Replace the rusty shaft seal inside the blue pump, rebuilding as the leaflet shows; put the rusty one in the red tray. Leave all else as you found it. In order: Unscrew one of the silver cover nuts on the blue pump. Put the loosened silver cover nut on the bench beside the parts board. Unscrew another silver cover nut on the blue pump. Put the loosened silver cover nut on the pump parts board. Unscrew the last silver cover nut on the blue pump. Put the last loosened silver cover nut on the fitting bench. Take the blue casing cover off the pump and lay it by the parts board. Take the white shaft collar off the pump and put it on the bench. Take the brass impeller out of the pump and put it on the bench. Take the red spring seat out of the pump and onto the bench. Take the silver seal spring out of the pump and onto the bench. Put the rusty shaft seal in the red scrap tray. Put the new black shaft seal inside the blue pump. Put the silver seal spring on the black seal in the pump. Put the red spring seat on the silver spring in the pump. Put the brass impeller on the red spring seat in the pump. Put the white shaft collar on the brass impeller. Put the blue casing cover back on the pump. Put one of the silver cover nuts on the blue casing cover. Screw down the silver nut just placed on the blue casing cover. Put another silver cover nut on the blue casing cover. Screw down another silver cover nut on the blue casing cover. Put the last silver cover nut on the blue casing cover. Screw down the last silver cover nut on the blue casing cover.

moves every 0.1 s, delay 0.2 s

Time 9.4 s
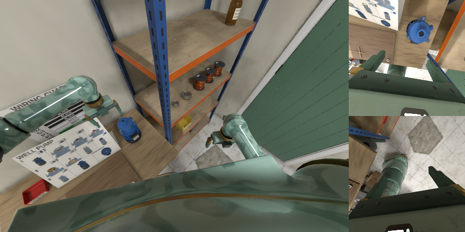C556 R560654304500600500600500506110e588610238 L419628331500600500575500566110e385568267 E489556

R500504499e506504502
R501506499e506505502
R500508500e504506502 Le498504501
R500509500e504508502 Le498504501
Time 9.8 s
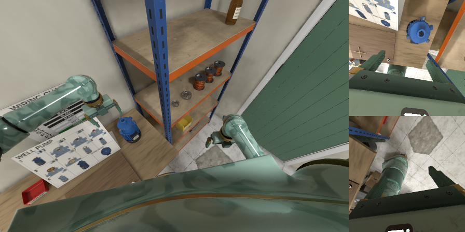C556 R559654304500600500600500506110e590610239 L419626331500600500575500566110e385567268 E489556

R500510500e504510502 Le498505501
R500512500e504511502 L500499500e498506501
R500514500e504512502 Le497507502
R501515500e505514502 Le497508502
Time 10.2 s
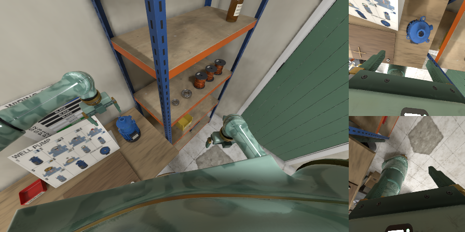C556 R560654304500600500600500506110e592609240 L419621331500600500575500566110e384564268 E489556

R501516500e505515502 Le497508502
R500517500e505515502 Le497508502
R499518499e505516502 Le497508502
R500519499e505518502 L500499499e497509503
